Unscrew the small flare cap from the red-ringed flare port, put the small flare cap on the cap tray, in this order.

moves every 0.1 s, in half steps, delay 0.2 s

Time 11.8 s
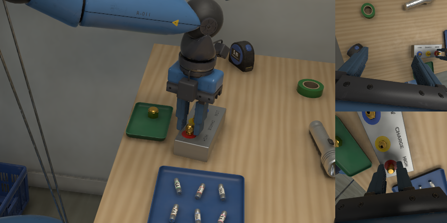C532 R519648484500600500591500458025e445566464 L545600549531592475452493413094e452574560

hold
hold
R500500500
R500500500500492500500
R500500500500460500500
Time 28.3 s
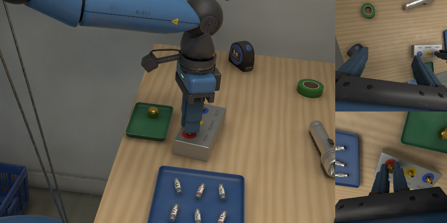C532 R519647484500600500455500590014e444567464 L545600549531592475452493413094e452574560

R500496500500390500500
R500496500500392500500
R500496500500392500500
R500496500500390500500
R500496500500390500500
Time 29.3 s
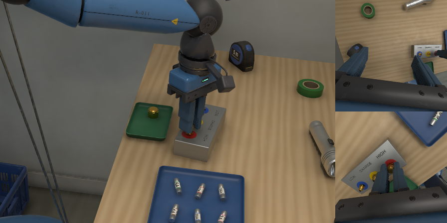C532 R519647484500600500444500417014e444567464 L545600549531592475452493413094e452574560

R500494500500420500500
R500494500500456500500
R500494500500486500500
hold
hold
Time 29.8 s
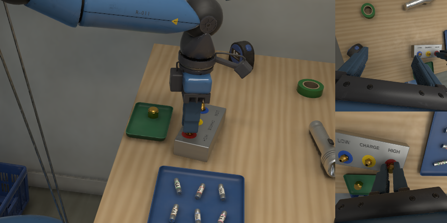C532 R519647484500600500509500400014e444567464 L545600549531592475452493413094e452574560

R500494500500500500511
hold
hold
hold
R496502500499508502500
R498502499499540502500
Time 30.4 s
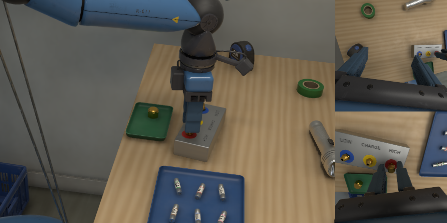C532 R519646484500600500510500400025e444567464 L545600549531592475452493413094e452574560

R498500499500572500500
R498500499500594500500
R498502499500604500500
R500500500500608500500
R499500502500610500500
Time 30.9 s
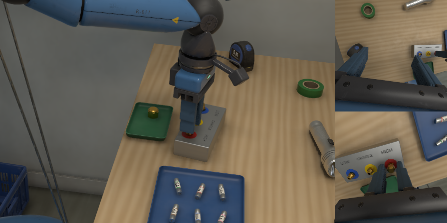C532 R519646484500600500444500417025e444567464 L545600549531592475452493413094e452574560

R500500500500610500500
R500500500500608500500
R500500500500608500500
R500500500500608500500
R498500499500608500500
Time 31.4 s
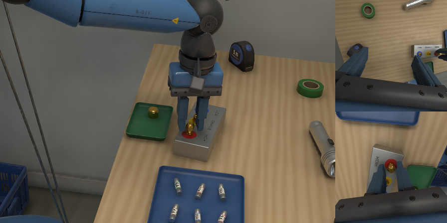C532 R519647484500600500400500507025e444567464 L545600549531592475452493413094e452574560

R498498499500608500500
R500498500500610500500
R500500500499610502500
R500500500499608502500
R500500500500608500500
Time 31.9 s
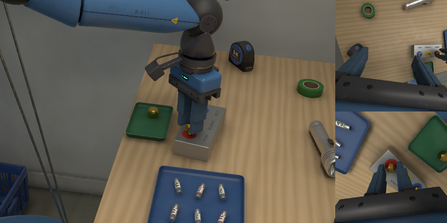C532 R519647484500600500456500590025e444567464 L545600549531592475452493413094e452574560

R499500502500610500500
R500500500500610500500
R500500500500608500500
R498500499500608500500
R500498500500608500500
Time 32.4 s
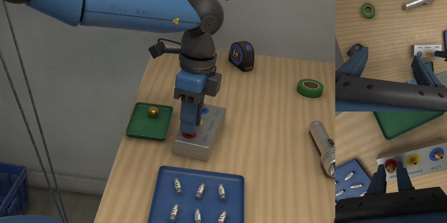C532 R519647484499600500555500583025e445566464 L545600549531592475452493413094e452574560

R500500500498610499500
R500500500498610499500
R500500500500606500500
R500500500500596500500
R500500500500580500500
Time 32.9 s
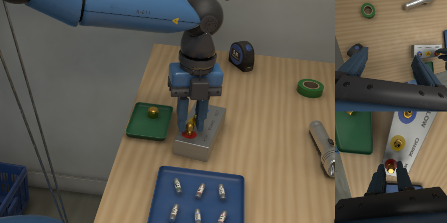C532 R519647484500600500600500495025e445566464 L545600549531592475452493413094e452574560

R500498500500546500500
hold
hold
R497500501500500500475
hold
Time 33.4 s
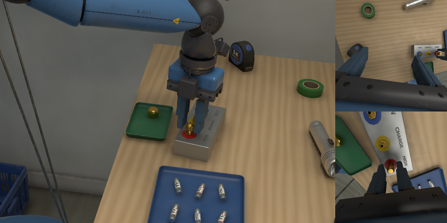C532 R519647484499600500591500458025e445566464 L545600549531592475452493413094e452574560

R500500500
hold
hold
hold
hold
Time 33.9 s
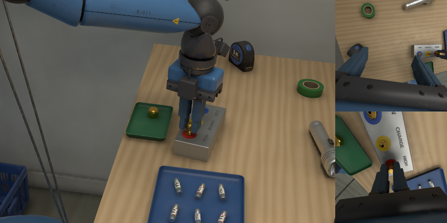C532 R519647484499600500591501458014e445566464 L545600549531592475452493413094e452574560

R500500500501478498500
R500498500501442498500
R500498500500416500500
R500498500500400500500
R500498500500394500500
R500498500500392500500
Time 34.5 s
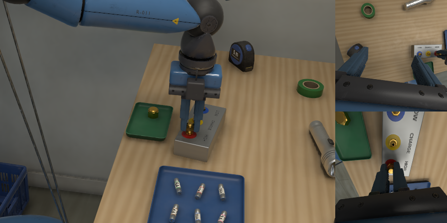C532 R519647484500600500599500515014e444567464 L545600549531592475452493413094e452574560

R500498500500390500500
R500498500500390500500
R500498500500392500500
R500498500500390500500
R500498500500390500500
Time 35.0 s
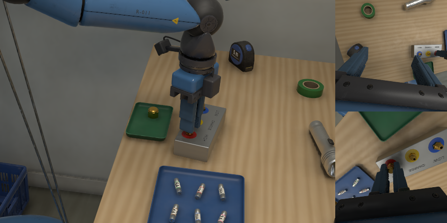C532 R519647484500600500537500593014e444567464 L545600549531592475452493413094e452574560

R500498500502390501500
R500498500502392501500
R500496500500392500500
R500496500500390500500
R500496500500390500500
